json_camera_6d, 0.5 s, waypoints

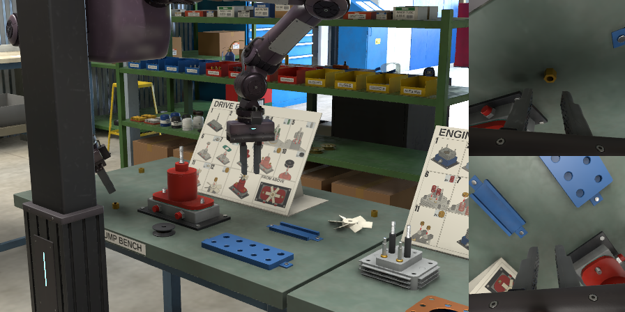R 40 33 1642, 1 97 23, -97 6 -22, 20. L -348 86 1850, 42 85 33, -30 -22 93, 35. Base. Camera 574, -1 -97 -23
{"right": {"position": [0.040, 0.033, 1.642], "rotation": [0.228, 0.221, -0.948, -0.974, 0.057, -0.221], "gripper": 0.020}, "left": {"position": [-0.348, 0.086, 1.850], "rotation": [-0.858, 0.488, -0.160, -0.297, -0.218, 0.929], "gripper": 0.035}, "base": [0.000, 0.000, 0.000]}

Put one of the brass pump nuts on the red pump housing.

{"right": {"position": [0.039, 0.033, 1.641], "rotation": [0.228, 0.222, -0.948, -0.974, 0.057, -0.221], "gripper": 0.020}, "left": {"position": [-0.335, 0.088, 1.860], "rotation": [-1.000, -0.001, 0.031, 0.031, -0.227, 0.973], "gripper": 0.035}, "base": [0.000, 0.000, 0.000]}
